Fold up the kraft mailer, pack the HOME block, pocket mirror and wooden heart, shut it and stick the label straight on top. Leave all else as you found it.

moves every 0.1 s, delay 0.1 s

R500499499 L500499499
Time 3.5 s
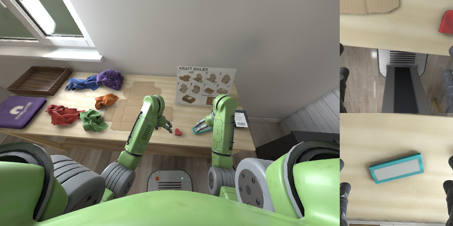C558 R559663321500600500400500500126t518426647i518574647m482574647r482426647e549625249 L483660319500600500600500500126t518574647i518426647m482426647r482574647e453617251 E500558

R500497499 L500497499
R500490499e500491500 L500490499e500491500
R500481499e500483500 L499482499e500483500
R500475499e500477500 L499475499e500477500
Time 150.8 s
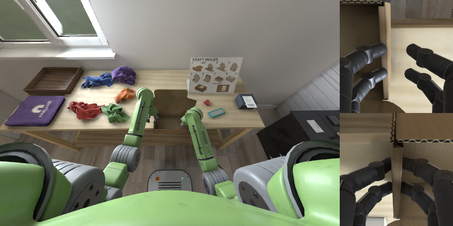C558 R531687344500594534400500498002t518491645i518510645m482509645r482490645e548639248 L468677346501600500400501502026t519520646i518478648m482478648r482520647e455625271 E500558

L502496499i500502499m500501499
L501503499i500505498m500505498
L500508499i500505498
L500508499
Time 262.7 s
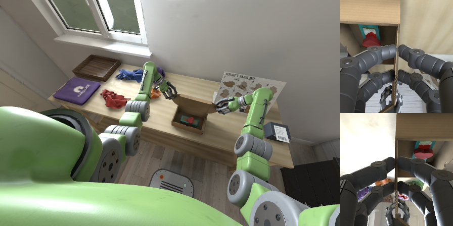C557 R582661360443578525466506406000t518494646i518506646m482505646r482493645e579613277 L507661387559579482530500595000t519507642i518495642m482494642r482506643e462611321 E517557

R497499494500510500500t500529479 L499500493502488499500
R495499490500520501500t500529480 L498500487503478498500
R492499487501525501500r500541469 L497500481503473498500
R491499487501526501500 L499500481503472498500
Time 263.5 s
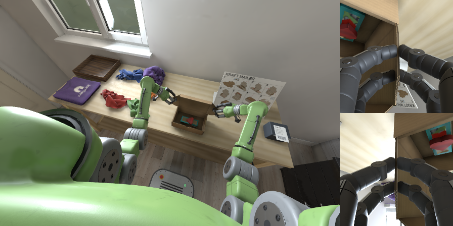C557 R578662356461577551424505435000t518494645i518506645m482506646r482494645e566626257 L507661380560577521473495596000t519507643i518495642m482494642r482507643e460631293 E517557

R488500493501526502500 L507501486500472497500
R487500493502525501500 L508502485501472496500
R487500495503525501500 L509502485502472496500
R487501496503525501500 L510503486503472496500
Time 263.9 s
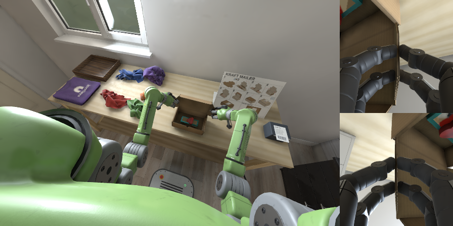C557 R574662353481576563405503468000t518494645i518506645m482506646r482494645e557630244 L509662376549575544437496577000t519507643i518495642m482494642r482507643e460636276 E517557

R487501496503525502500 L510504487504472495500
R486502496504526502500 L510506486506473494500
R486503496506525501500 L510507486507473493500
R486504495508524501500 L509508486508475492500
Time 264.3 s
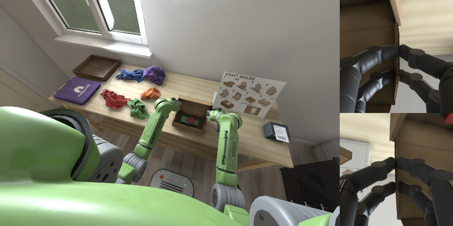C557 R569663352505573569400502505000t518494645i518506645m482506646r482494645e551632235 L512663371531570565411498546000t519508643i518495642m482494642r482507643e459638264 E517557

R486504496509524502500 L505510487511483492500r500467477
R487505496509523502500 L501512488513492493500
R490506494511516500500 L498514488514497494500
R493508491512508498500 L497515488514499494500
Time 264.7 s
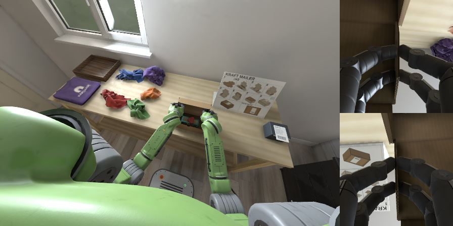C557 R564665351528564572408498538000t518494645i518506645m482506646r482494645e550634230 L514665367519557580402503522000t519508642i518495642m482494642r482507643e455640257 E517557

R496510489513503497500 L496517489515501495500i500531478r500467475
R497511489513502496500 L496517490515502495500
R498511490513500496500 L496517492515503497500
R498512491512499495500 L495517494515505498500
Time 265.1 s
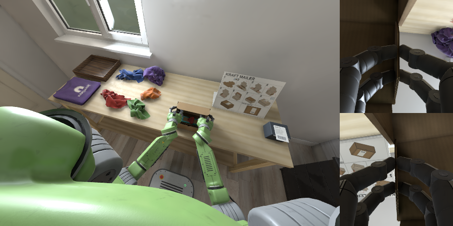C557 R562668348537547580411494545000t518494645i518506645m482506645r482494645e551637221 L513669363523538589403506523000t519508642i518496642m482494642r482507643e448642249 E517557

R500513491511497494500 L494517495515506499500
R501512492510496494500 L495516495513506500500
R501512492510495493500 L498512497508504500500
R501511493509495493500 L499507499
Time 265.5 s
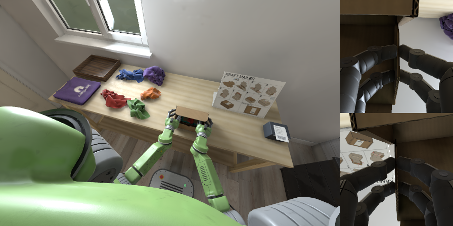C557 R562673344537528589408495540000t518494645i518506645m482506645r482494645e553640215 L511674361530520593405502531000t519507642i518495642m482494642r482507643e445644245 E517557

R501508496505496496500
hold
hold
R499500499
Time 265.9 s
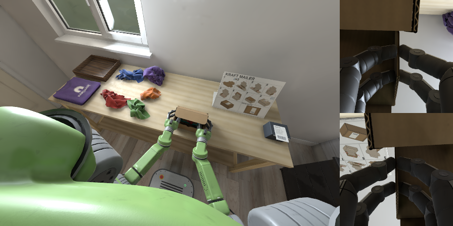C557 R562676342534517593406498535000t518494645i518506645m482506646r482494645e552642212 L511676361532517593405501532000t519508642i518495642m482494642r482506643e444644244 E517557

R499500499
Rt500523486i500467478m500466477r500533478
R500500500500499499500t500508496i500488494m500487494r500513494
Rt500499500i500500501m500500501r500500501
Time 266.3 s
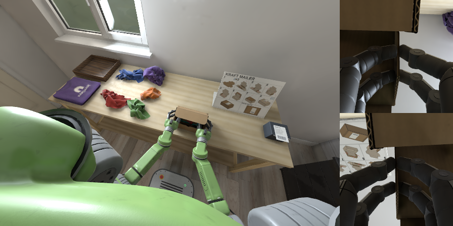C557 R562676342534518592406498535000t518494645i518506645m482506646r482494645e553642212 L511676361532517593405501532000t519508642i518495642m482494642r482506643e445644244 E517557

R500499500500499499500t500499500i500501500m500501500r500499500
R500499500499499499500t500499499i500501499m500501499r500499499
R500499499499499499500t500499499i500502499m500502499r500499499
R500500497500499499500m500501499r500500499
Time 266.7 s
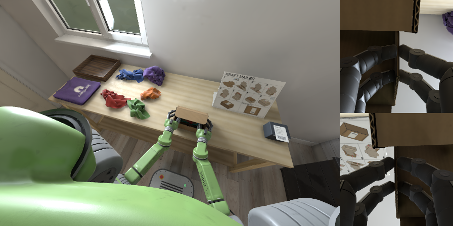C557 R562676342533518593406500533001t518491646i518508646m482508646r482491646e552642211 L511676361531517593405501532000t519508642i518495642m482494642r482506643e445644244 E517557

R497498488t500493500i500508501m500508500r500493500
R493496478t500487500i500512501m500513501r500487500
R491494473t500488501i500511501
R490494471500500502500t500498501i500503501m500504501r500497501
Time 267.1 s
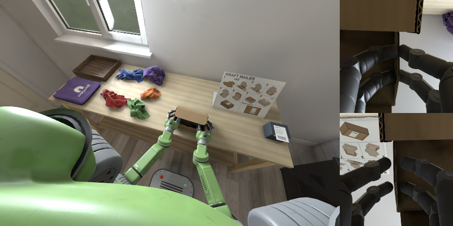C557 R561675337532518593405500532015t518484646i518515646m482514646r482485646e554641207 L511676361532517593405501532000t519508642i518495642m482494642r482506643e445644244 E517557

R486496464501503515500t500497501i500505500m500505500r500496501
R482496458502506529500t500496500i500506500m500505500r500496501 Li500530479
R479491463501508536500r500495500
R477485473499509539500t500498500m500503500
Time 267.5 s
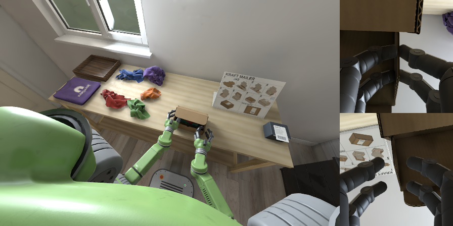C557 R555673322531523592409480536029t518477647i518522647m482522647r482478647e563636196 L511676361532517593405501532000t519508642i518495642m482494642r482506643e445644244 E517557

R476478487496510539500i500501500
R476472499494511539500
R477467512492513538500
R479464523490516537500
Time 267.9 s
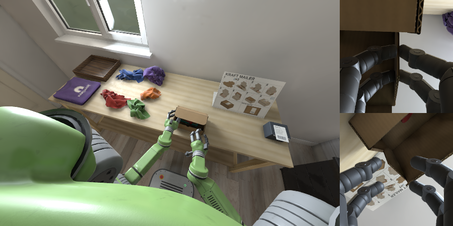C557 R545665315525544586439438549035t518475647i518525647m482525647r482475647e570633196 L511676361531517593405501532000t519508642i518495642m482494642r482507643e445644244 E517557

R483464534490519535500
R488466541492521531500
R495471546494525527500
R501478546496527522500
